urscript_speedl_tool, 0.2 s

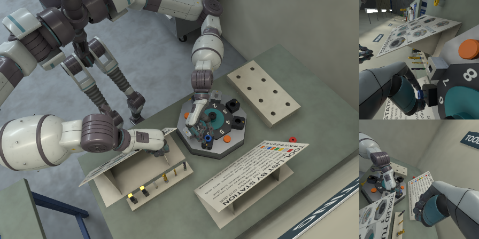R -141 813 307, 1 100 0, 100 -1 10, 0, tips 22 51 152, 34 63 154, 8 63 154. L 48 1037 449, 49 65 -58, 75 4 67, 14, tips 21 -33 153, 23 -79 155, 9 -56 79. Base. Camera 1164, -6 89 46, 100 7 0

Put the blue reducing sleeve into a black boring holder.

speedl(in_tool([0.000, 0.000, 0.000, 0.00, 0.00, 0.00]), a=5) # right
rq_move(255) # right
set_thumb([0.000, 0.000, 0.000]) # right
set_index([0.000, 0.000, 0.000]) # right
set_middle([0.000, 0.000, 0.000]) # right
speedl(in_tool([0.025, 0.000, 0.016, 0.00, 0.00, 0.00]), a=5) # left
rq_move(254) # left
set_thumb([0.000, 0.000, 0.000]) # left
set_index([0.000, 0.000, 0.000]) # left
set_middle([0.000, 0.000, 0.000]) # left
set_base([0.000, 0.000, 0.00])
